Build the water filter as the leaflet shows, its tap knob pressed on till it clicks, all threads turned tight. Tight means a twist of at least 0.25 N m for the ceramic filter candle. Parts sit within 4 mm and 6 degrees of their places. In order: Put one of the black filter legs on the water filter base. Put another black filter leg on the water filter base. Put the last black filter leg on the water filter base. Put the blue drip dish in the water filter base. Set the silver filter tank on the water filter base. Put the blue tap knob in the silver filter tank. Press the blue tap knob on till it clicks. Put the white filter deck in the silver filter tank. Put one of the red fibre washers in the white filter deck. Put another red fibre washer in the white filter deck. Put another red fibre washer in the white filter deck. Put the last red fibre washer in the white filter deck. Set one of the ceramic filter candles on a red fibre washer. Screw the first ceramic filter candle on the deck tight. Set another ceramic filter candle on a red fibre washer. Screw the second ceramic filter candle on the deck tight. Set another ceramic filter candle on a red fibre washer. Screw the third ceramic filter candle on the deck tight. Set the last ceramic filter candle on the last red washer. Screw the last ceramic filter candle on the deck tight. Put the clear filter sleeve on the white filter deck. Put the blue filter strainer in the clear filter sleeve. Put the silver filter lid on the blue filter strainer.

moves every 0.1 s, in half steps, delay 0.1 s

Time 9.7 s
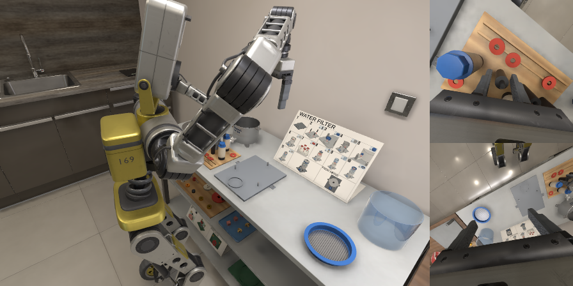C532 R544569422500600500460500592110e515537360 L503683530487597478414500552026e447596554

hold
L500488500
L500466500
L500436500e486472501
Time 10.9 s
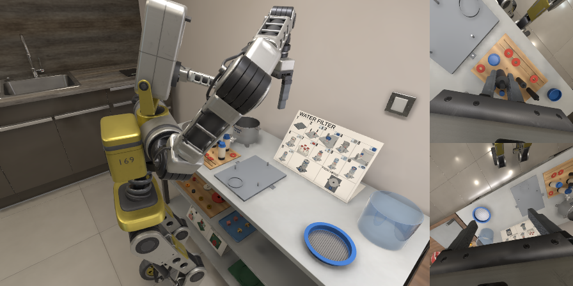C532 R544569422500600500460500592110e515538360 L514650526492597475404499529023e449584553

L618512456501406498500
L616512459501402498500
L614510460499402497500
L614514460499402497500e580484442
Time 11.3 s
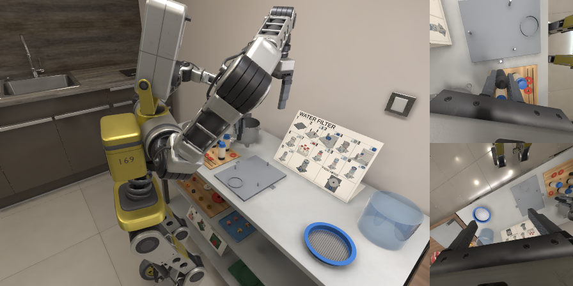C532 R544569422500600500460500592110e515537360 L537652517507597476405499470023e467581545

L615518461501404498500e588490428
L613530462503410499500e589508417
L602552465501418498500e585528412
L579568473502438497500e569548424
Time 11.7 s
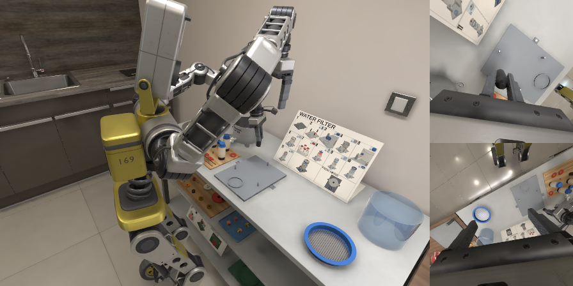C532 R544569422500600500460500592110e515537360 L562655508521597486449499414023e486580530

L550578484502464497500e542564453
L523572495501484498500e522560476
L506552501500494500500
L502528501
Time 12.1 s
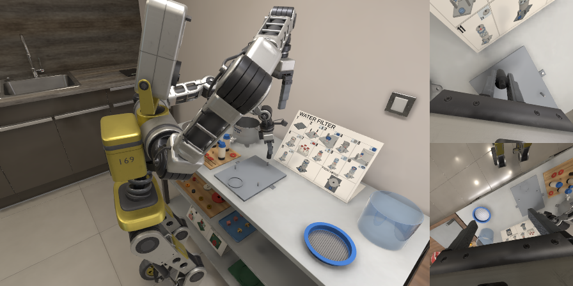C532 R544569422500600500460500592110e515537360 L577671503525597497487500401023e497592518

hold
L499502502
hold
hold
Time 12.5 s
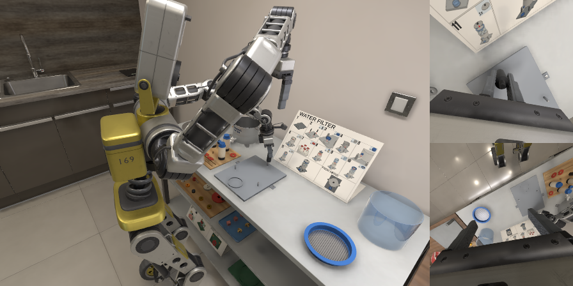C532 R544569422500600500460500592110e515537360 L577675503525597497487500401023e497595517

hold
L500506500
L498514499501500498500
L498522499
L500526500
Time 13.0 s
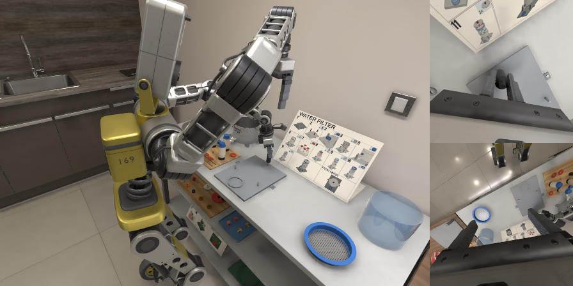C532 R544569422500600500460500592110e515537360 L577676503526597497487500401023e497596517

L500530500
L500528500
L500516500
hold
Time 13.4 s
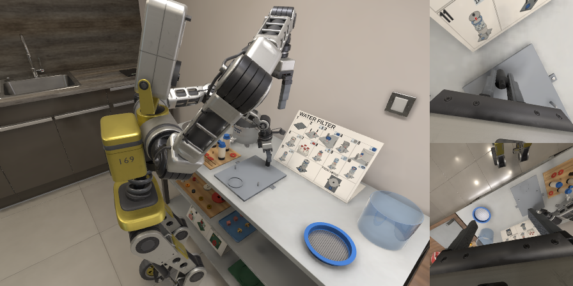C532 R544569422500600500460500592110e515537360 L577682503526596497487501401023e498600516

hold
L500506500499500502517
hold
L498504499500500500500
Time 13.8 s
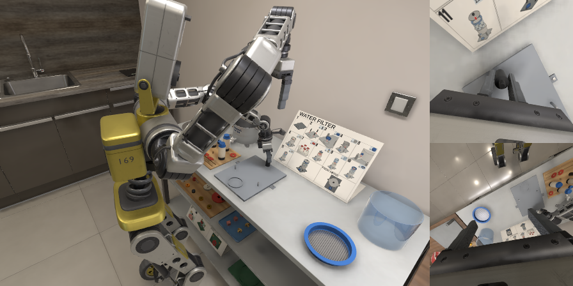C532 R543569422500600500460500592110e515537360 L577683503526597497487500401039e498600516

L500498500
L500494500
L500476500
L500452500
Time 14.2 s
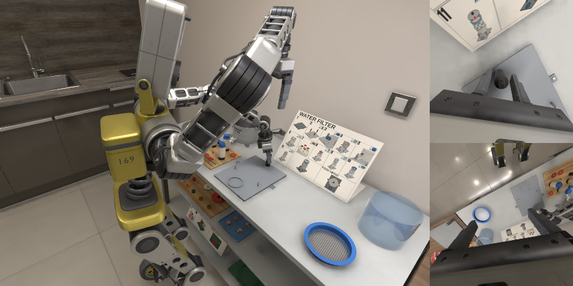C532 R544569422500600500460500592110e515537360 L577683503526597497487500401040e498600516

L499422502
L489404508
L458412522502496505500
L423434540500492512500
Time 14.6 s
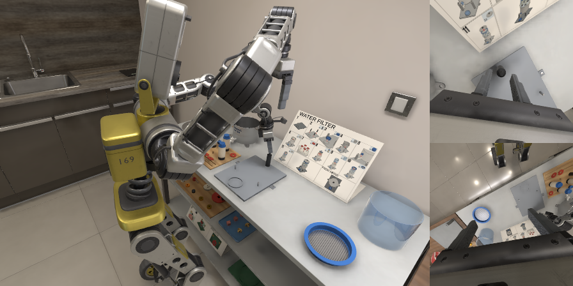C532 R544569422500600500460500592110e515537360 L575664504526597497488500401040e495589520

L400460552500488516500
L387482559500486521500e431466562
L381494558501486523500e428488563
L380500559500486525500e427504562
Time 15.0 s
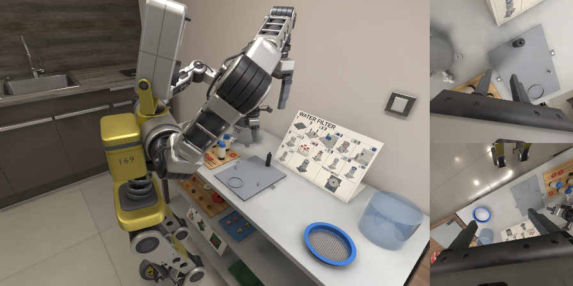C532 R544569422500600500460500592110e515537360 L552657516514599500497500400040e482577533

L380502559499484527500e427504553
L380502559499482527500e425514550
L380502559497484526500
L380504559497484526500e416520540
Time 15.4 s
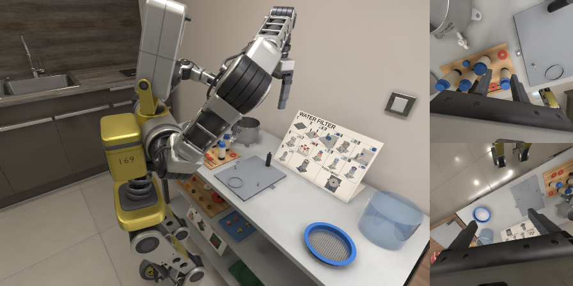C532 R544569422500600500460500592110e515537360 L530656527498600500508500400040e465579545

L379506557496484523500e412526536
L382514556497486521500e413532529
L393534553497488519500e421542523
L410552544496490516500e439542514
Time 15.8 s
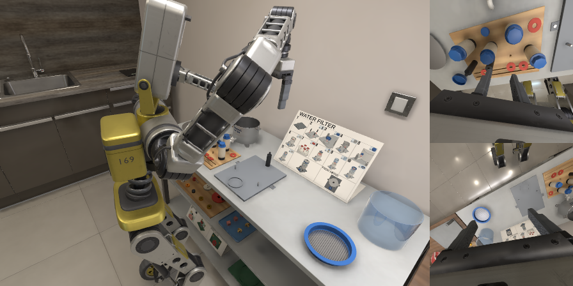C532 R544569422500600500460500592110e515537360 L501658541480598496520500402040e445584553

L444556526
L478548511
L494528503
L499508502502500501500
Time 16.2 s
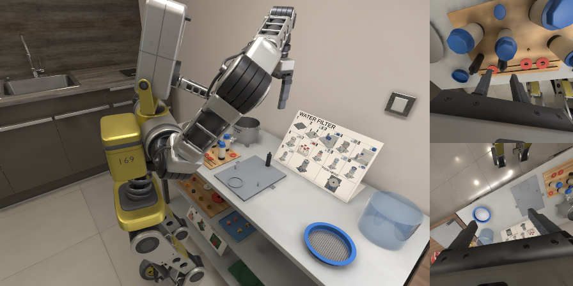C532 R544569422500600500460500592110e515537360 L491669546475597493523499403040e437591556

L500500500
hold
L502502501
L503510499
L504520497
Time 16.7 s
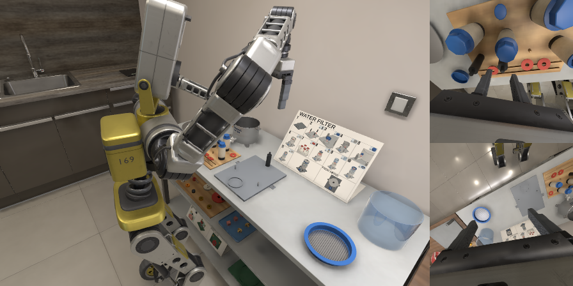C532 R544569422500600500460500592110e515537360 L491670546475597494523500403040e437591556

L503538499e513522501
L500554500e513528501
L500552500
L500540500
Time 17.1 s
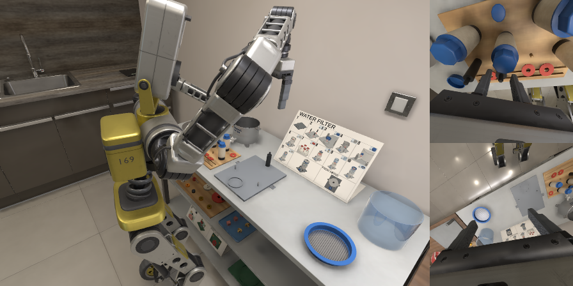C532 R544569422500600500460500592110e515537360 L491678546475597494523500403040e440595556

L500522500
L500506500500500500500
L500500500
hold
L500500500500500500460
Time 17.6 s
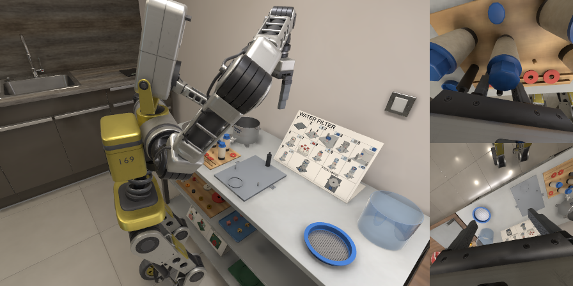C532 R544569422500600500460500592110e515537360 L491683546475597494523500403040e441597555

hold
hold
hold
L500496500
L500476500
